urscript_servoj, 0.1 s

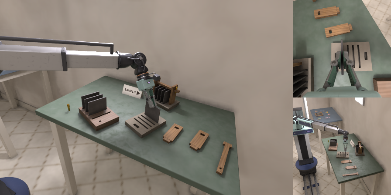R joints -47 87 193 193 -34 -75 74, 754 567 947, 54 -21 -82, -37 -93 -1, 5. Torso joints 688. Base. Camera 970 -73 1370, -32 81 -50, 91 41 9
servoj([-0.8125, 1.5169, 0.193, 0.193, -0.5871, -1.3028, 1.2910])
rq_move(241)
set_torso([0.688])
set_base([0.000, 0.000, 0.0000])

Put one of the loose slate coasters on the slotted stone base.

servoj([-0.8145, 1.5147, 0.193, 0.193, -0.5964, -1.3030, 1.2937])
rq_move(214)
set_base([0.000, 0.000, 0.0001])
